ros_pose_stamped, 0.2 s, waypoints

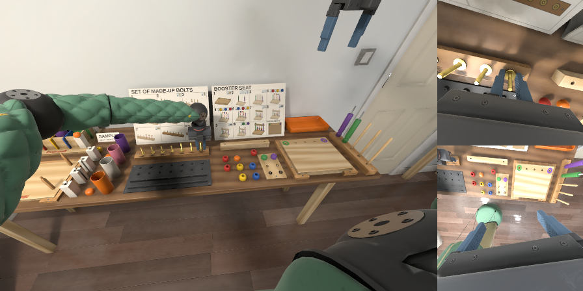R 490 -556 525, 0 0 -100, 0 -100 0, 110. L 773 -218 30, 0 0 -100, -30 -95 0, 23. Base. Camera 139 -42 620, 69 -30 -66, -40 -92 0
right_pose: {position: {x: 0.4904, y: -0.5564, z: 0.5247}, orientation: {x: -1.000, y: 0.000, z: 0.001, w: 0.001}}
right_gripper: {position: 0.1100}
left_pose: {position: {x: 0.7732, y: -0.2180, z: 0.0304}, orientation: {x: -0.988, y: 0.153, z: 0.001, w: 0.000}}
left_gripper: {position: 0.0227}
base: {forward: 0.0000, left: 0.0000, turn_left: 0.000}

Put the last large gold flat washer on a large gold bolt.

right_pose: {position: {x: 0.4898, y: -0.5557, z: 0.5245}, orientation: {x: -1.000, y: 0.000, z: 0.001, w: 0.001}}
left_pose: {position: {x: 0.7733, y: -0.2180, z: 0.0299}, orientation: {x: -0.988, y: 0.153, z: 0.001, w: 0.001}}
left_gripper: {position: 0.0327}
